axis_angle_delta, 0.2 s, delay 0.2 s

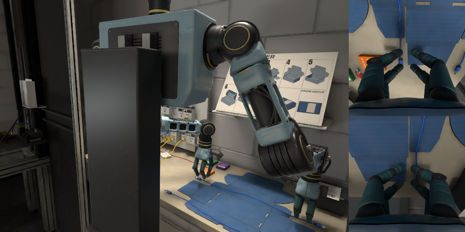R 312 -434 42, -1 0 -100, 99 -15 -1, 15, tips 19 -16 131, 19 15 131, -19 16 131, -19 -15 131. L 375 -25 52, -1 2 -100, -99 14 1, 15, tips 19 16 131, 19 -16 131, -19 -15 131, -19 15 131. Base. Camera -488 -395 520, 83 51 -21, 53 -85 2

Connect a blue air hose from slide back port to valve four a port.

right position: 3.2 -0.4 -0.8; rotation: -0.68 -0.71 0.19 0.8; gripper: 1.5; thumb: 0.0 0.0 0.0; index: 0.0 0.0 0.0; middle: 0.0 0.0 0.0; ring: 0.0 0.0 0.0
left position: 2.2 -0.2 -1.8; rotation: -0.61 -0.79 -0.07 1.0; gripper: 1.5; thumb: 0.0 -0.1 0.0; index: 0.0 0.1 0.0; middle: 0.0 0.0 0.0; ring: 0.0 0.1 0.0
base: 0.0 0.0 0.0
